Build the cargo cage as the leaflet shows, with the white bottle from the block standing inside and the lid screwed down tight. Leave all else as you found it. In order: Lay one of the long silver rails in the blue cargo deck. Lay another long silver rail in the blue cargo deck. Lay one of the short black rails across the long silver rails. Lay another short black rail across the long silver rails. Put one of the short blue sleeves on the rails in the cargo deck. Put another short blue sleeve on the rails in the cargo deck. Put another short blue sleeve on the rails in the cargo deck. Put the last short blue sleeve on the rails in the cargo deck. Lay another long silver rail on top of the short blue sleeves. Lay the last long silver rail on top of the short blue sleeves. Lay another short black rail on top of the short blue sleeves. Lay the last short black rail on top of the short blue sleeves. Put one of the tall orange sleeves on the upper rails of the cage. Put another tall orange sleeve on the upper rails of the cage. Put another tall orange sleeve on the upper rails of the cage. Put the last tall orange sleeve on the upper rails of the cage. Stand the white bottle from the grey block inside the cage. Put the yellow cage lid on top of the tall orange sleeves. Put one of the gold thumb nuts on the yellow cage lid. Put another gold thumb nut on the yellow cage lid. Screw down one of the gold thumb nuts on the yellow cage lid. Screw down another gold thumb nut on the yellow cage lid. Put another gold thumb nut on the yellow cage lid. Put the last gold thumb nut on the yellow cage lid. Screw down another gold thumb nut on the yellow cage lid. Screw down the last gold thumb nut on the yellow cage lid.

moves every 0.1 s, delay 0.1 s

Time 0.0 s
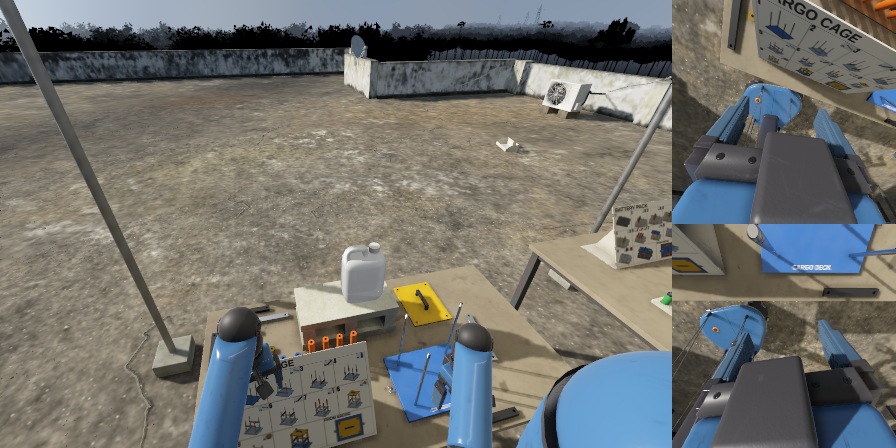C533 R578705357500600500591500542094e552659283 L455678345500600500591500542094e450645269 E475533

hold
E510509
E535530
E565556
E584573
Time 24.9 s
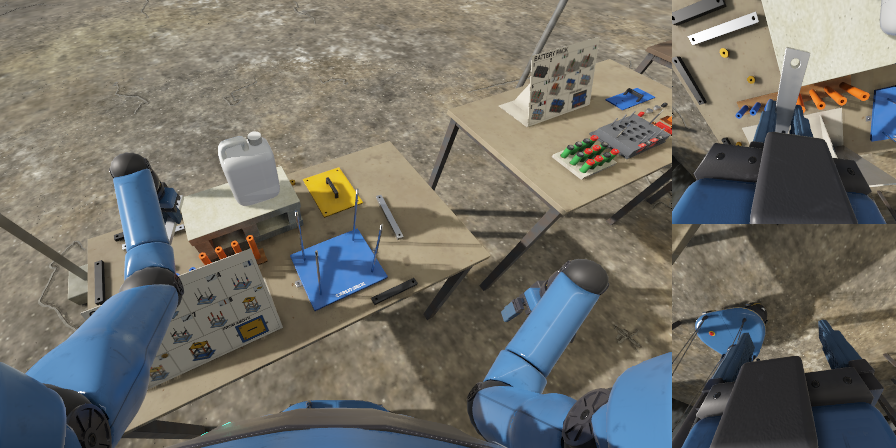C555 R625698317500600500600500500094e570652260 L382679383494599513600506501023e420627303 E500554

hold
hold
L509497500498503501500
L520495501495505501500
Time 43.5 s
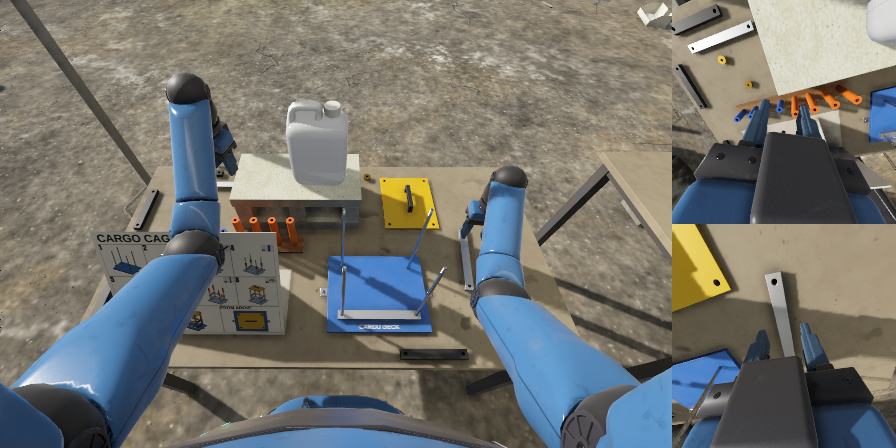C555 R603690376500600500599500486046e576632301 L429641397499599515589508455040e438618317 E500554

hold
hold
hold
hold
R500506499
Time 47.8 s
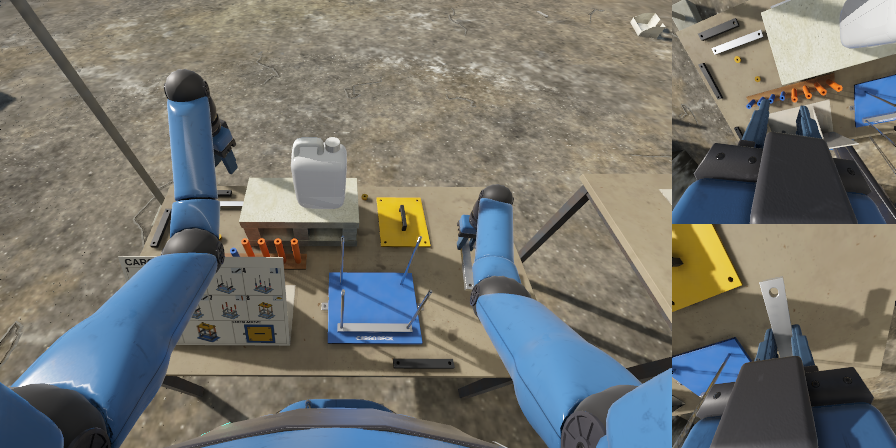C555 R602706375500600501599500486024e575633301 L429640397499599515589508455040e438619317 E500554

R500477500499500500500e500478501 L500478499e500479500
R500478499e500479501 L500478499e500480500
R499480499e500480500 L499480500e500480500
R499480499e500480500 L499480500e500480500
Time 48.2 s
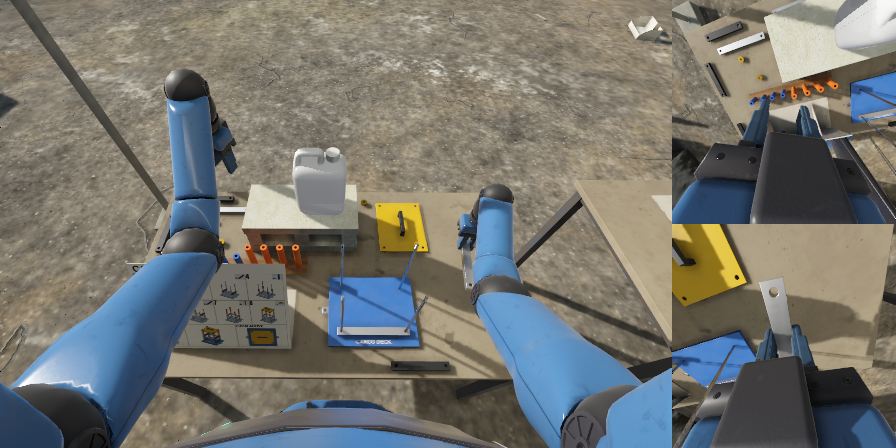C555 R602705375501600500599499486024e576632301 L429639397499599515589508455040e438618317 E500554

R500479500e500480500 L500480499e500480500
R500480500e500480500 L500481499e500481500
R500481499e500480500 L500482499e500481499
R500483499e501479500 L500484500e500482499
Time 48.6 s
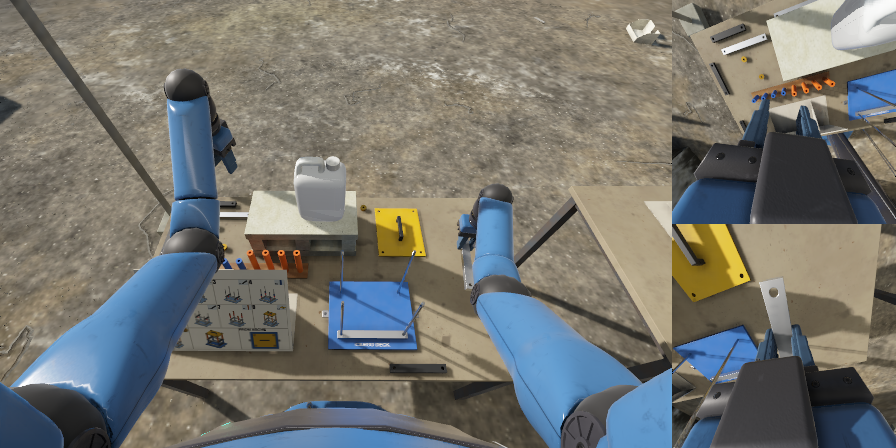C555 R602705376501600500599499486024e576632301 L429640397499599515589508455040e438618317 E500554

R500488500e501482501 L500488500e500485498
R500493500e501490501 L500494499e500492499
Re500497500
hold
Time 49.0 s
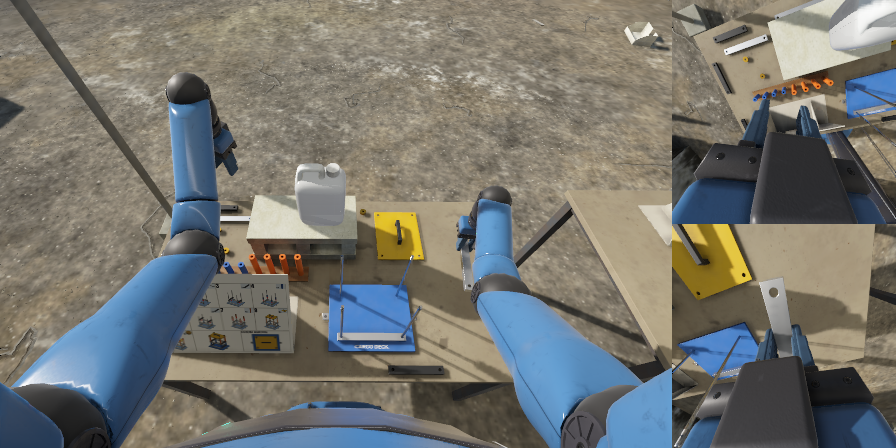C555 R602707376501600500599500486024e576631302 L429641397499599515589508455040e438618317 E500554

hold
R494497501500497500500
R487495503500493500500
R482493505500490500500
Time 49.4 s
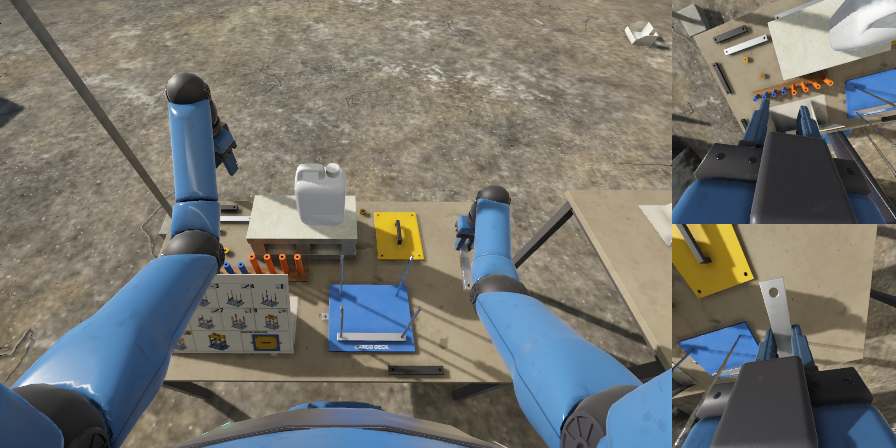C555 R600707376500600500599500489024e575631302 L429641397499599515589508455040e438618317 E500554

R480493506500489500500
R476492506500487501500
R473491505500485501500
R471491505500483500500
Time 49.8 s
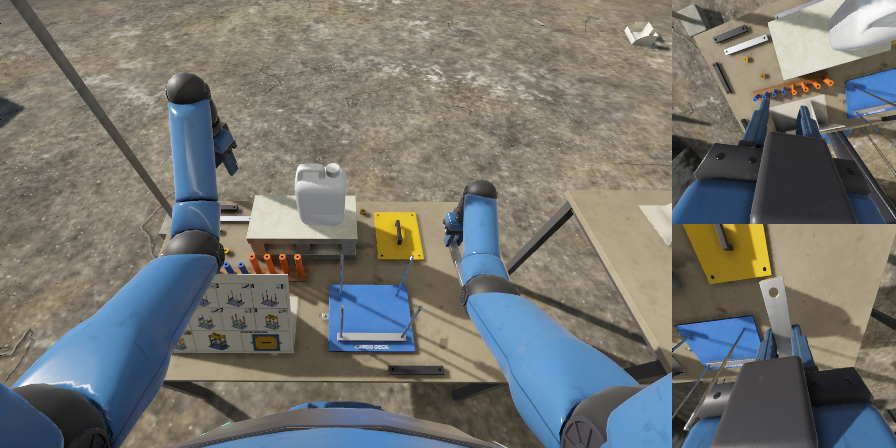C555 R593704378500600501600500505024e571632302 L429641397499599515589508455040e438618317 E500554

R469491505499483500500
R468490504499483500500
R468490503500482500500
R468490501500482500500
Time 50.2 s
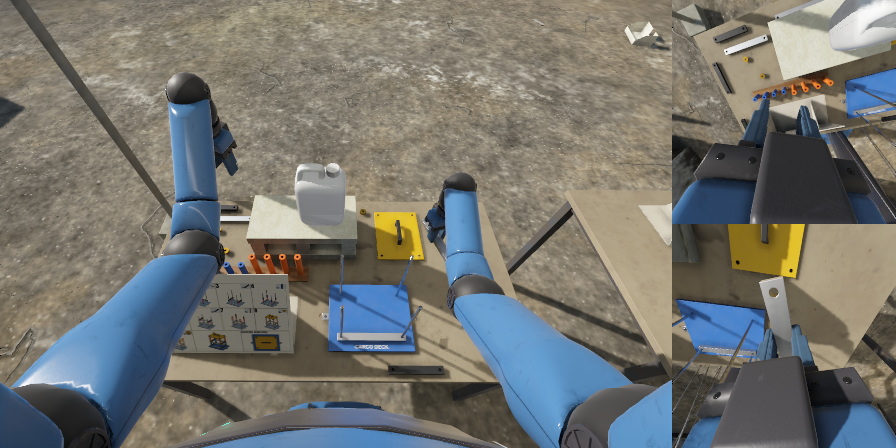C555 R577700381500600500594500534024e565633302 L429641397499599515589508455040e438618317 E500554

R468490500500482501500
R469490500500483501500
R469490499500483500500
R468490498500482500500
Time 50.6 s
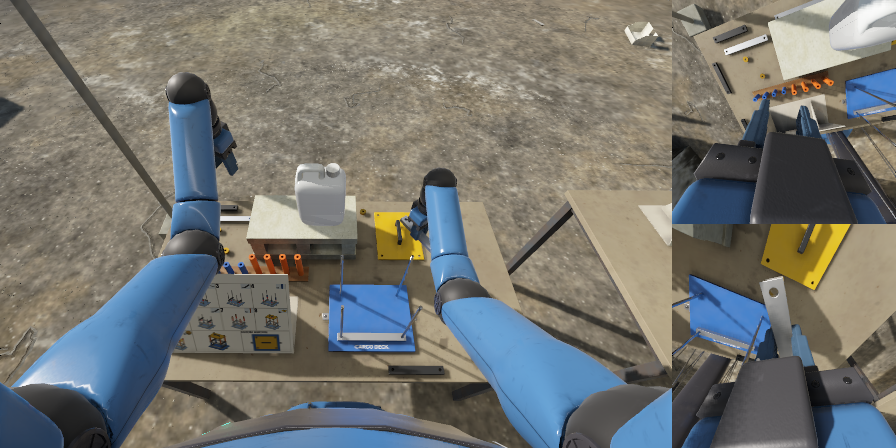C555 R565697381499600500583500555024e559635301 L429641397499599515589508455040e438618317 E500554

R468491496499482500500
R469490496499483500500
R469490495500483500500
R469490494500482500500
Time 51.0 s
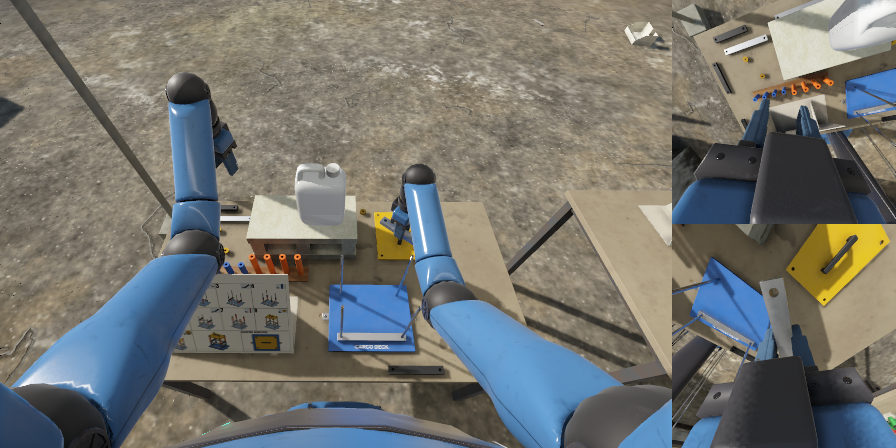C555 R549692380499600500563500578024e554635300 L429641397499599515589508455040e438618317 E500554

R470490492500482500500
R470490492500483500500
R470491491499483500500
R472490490500483500500
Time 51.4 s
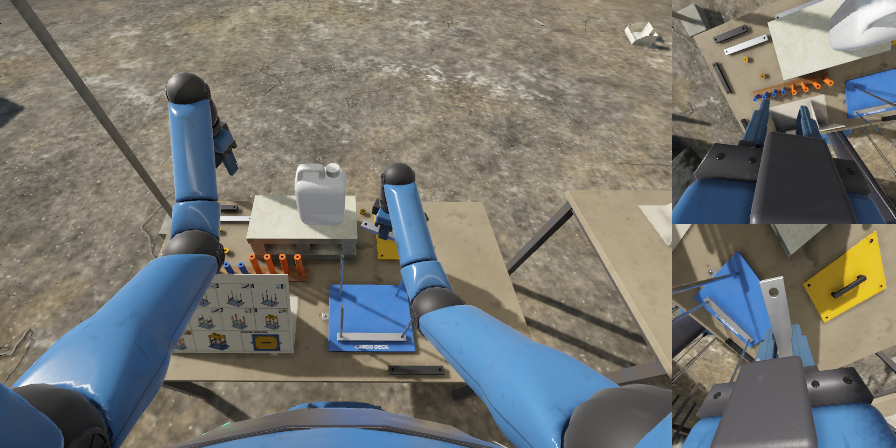C555 R536688377500600500539500592024e548637298 L429641397499599515589508455040e438618317 E500554

R474491490500484501500
R476492491500485501500
R479492491500487500500
R483493491500489500500
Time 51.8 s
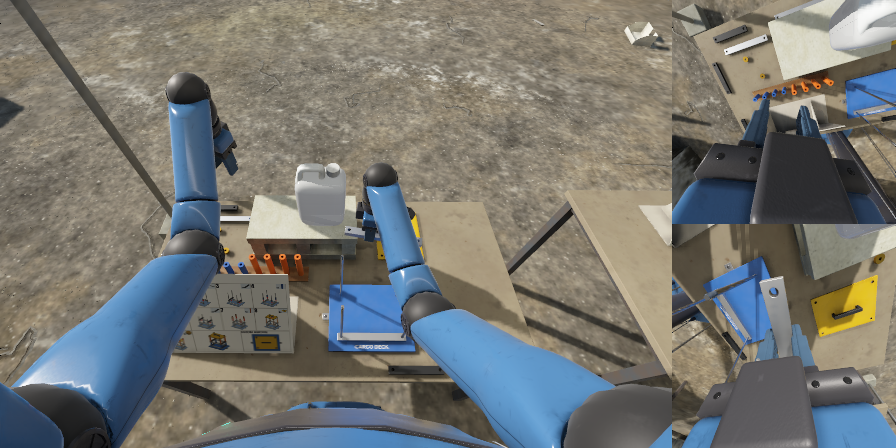C555 R525685373499600500516500599024e544638296 L429641397499599515589508455040e438618317 E500554

R486494493500491500500
R489496494499493500500
R492497496500495499500
R494497497500496499500
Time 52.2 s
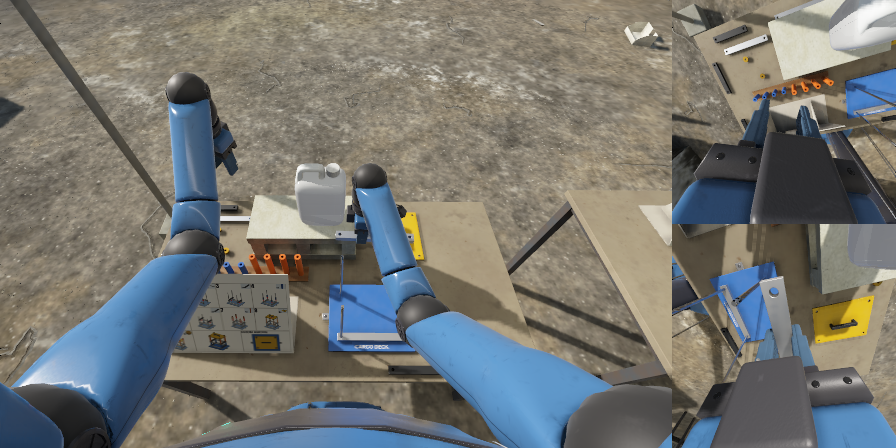C555 R519683370499600499503501600024e541638294 L429641397499599515589508455040e438618317 E500554

R497498498500498500500
R499498499
hold
hold
hold
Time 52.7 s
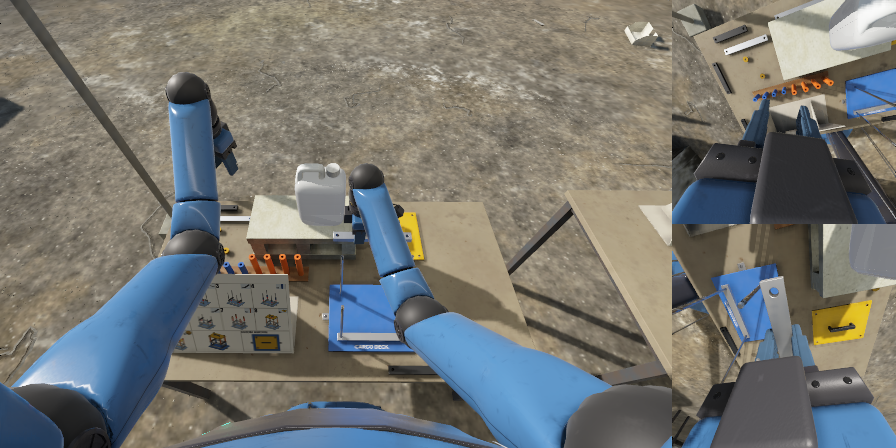C555 R517683369499600500501500600024e541638294 L429641397499599515589508455040e438618317 E500554

hold
hold
hold
R500499499
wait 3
R501499495
R502499489
R503500485
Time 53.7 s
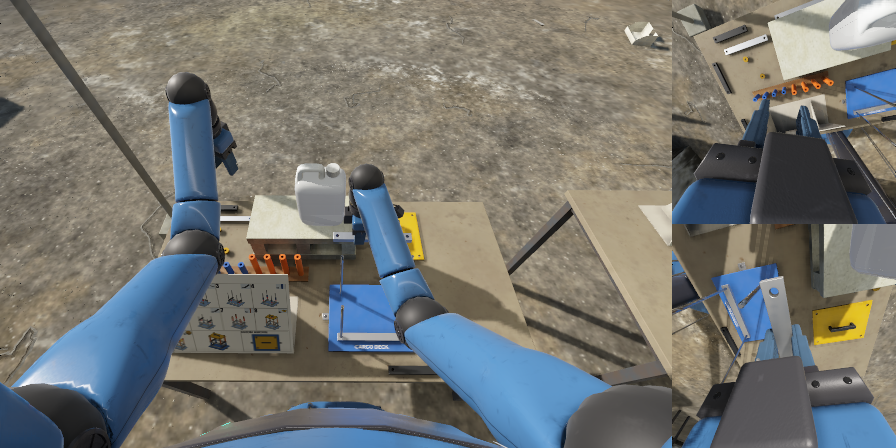C555 R518683368499600499501501600024e541639293 L429641397499599515589508455040e438618317 E500554

R504500483500499499500
R505500482
R505500482
R503500486
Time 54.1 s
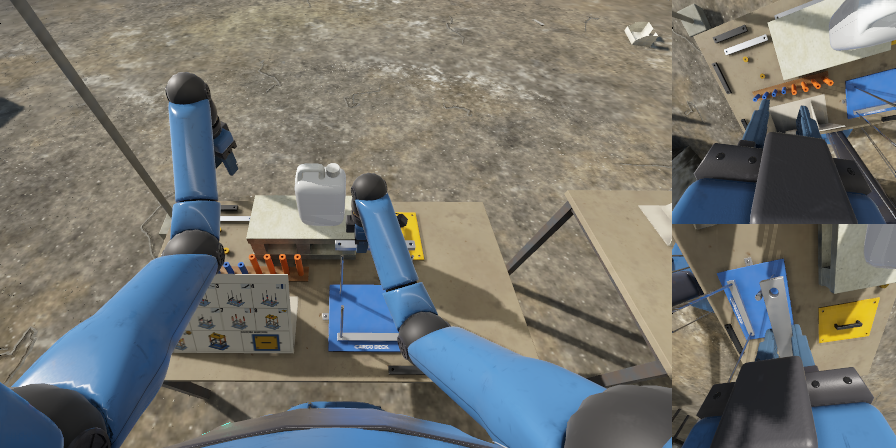C555 R519683361499600500500500600024e542643287 L429641397499599515589508455040e438618317 E500554

R502500490
R502500493
R501500496
hold
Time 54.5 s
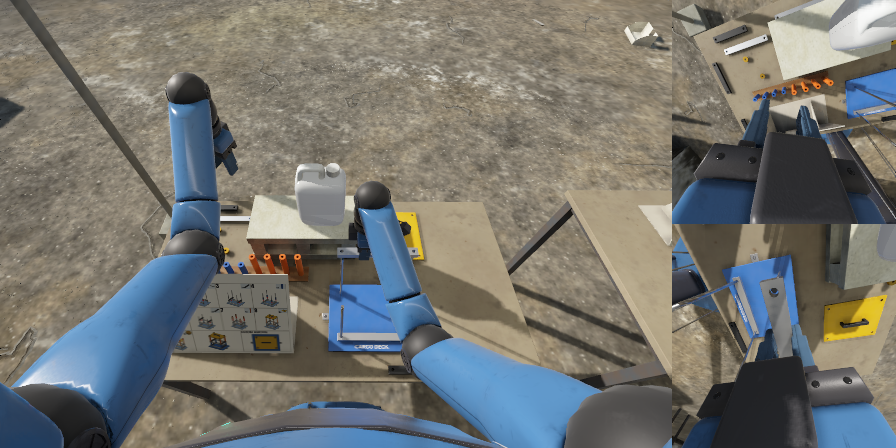C555 R520683357499600500500500600024e543645283 L429641397499599515589508455040e438618317 E500554

R500501499
R500502499
R500502499
R500503500501500500500
